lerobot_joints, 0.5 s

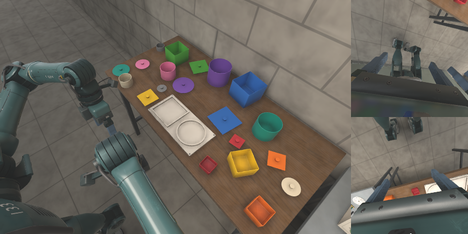R joints 104 14 -80 104 -73 99 -87, 352 11 276, 0 0 -100, 0 100 0, 110. L joints 95 67 -72 121 -64 98 -110, 344 227 269, -8 -27 -96, 19 -95 25, 110. Torso joints 378. Base. Camera 370 -177 811, 29 48 -83, 83 -55 -2
{"right_j1.pos": 104.0, "right_j2.pos": 14.0, "right_j3.pos": -80.1, "right_j4.pos": 104.0, "right_j5.pos": -73.4, "right_j6.pos": 99.3, "right_j7.pos": -87.5, "right_grip.pos": 100, "left_j1.pos": 94.5, "left_j2.pos": 67.1, "left_j3.pos": -71.7, "left_j4.pos": 120.8, "left_j5.pos": -63.8, "left_j6.pos": 97.5, "left_j7.pos": -110.5, "left_grip.pos": 100, "t1.pos": 378.0, "forward.pos": 0.0, "left.pos": 0.0, "turn_left.pos": 0.0}

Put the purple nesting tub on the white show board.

{"right_j1.pos": 104.1, "right_j2.pos": 14.0, "right_j3.pos": -80.0, "right_j4.pos": 103.9, "right_j5.pos": -73.3, "right_j6.pos": 99.4, "right_j7.pos": -87.5, "right_grip.pos": 100, "left_j1.pos": 97.9, "left_j2.pos": 65.1, "left_j3.pos": -73.2, "left_j4.pos": 120.5, "left_j5.pos": -73.7, "left_j6.pos": 108.1, "left_j7.pos": -120.7, "left_grip.pos": 100, "t1.pos": 376.7, "forward.pos": 0.0, "left.pos": 0.0, "turn_left.pos": 0.0}
